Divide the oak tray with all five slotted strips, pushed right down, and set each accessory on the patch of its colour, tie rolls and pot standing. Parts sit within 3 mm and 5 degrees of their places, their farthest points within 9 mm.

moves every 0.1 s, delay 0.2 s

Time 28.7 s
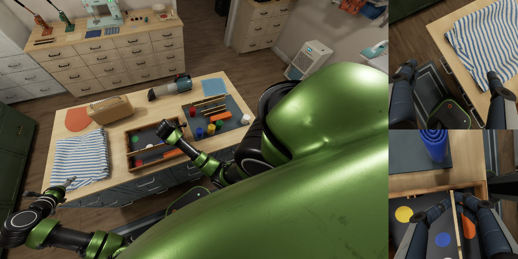C560 R481687348534594498529487405000t500491645i512507646m488507646e535654283 L351669266452586515528499596126t500575645i512426647m488426647e450654217 E466560

R501493499501500500500
R501487499502500500500
R501488499
hold
hold
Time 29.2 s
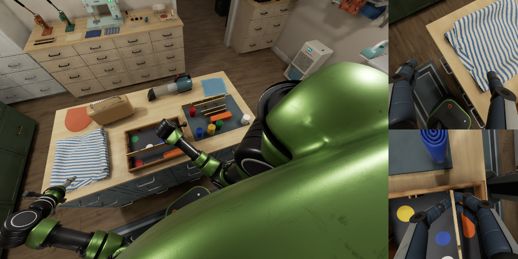C560 R481685348534594499529488405000t500491645i512507646m488507646e536654283 L351669266452586515528499596126t500575645i512426647m488426647e450654217 E466560

R500500499500500500500
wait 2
R501501499
R501501499500500501500
R501502499500500502500
Rt500517492m500481489
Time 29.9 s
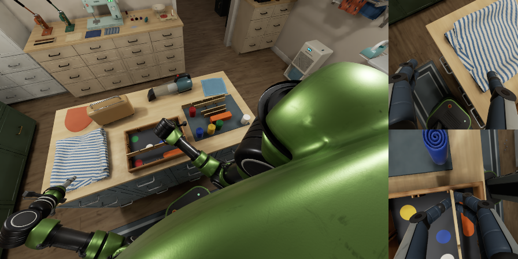C560 R481684348534594499529489405000t500491645i512507646m488507646e535654283 L351669266452586515528499596126t500575645i512426647m488426647e450654217 E466560

R501503499499501503500t500515493m500482490
R501503499
R500504499
R500503499500500500500
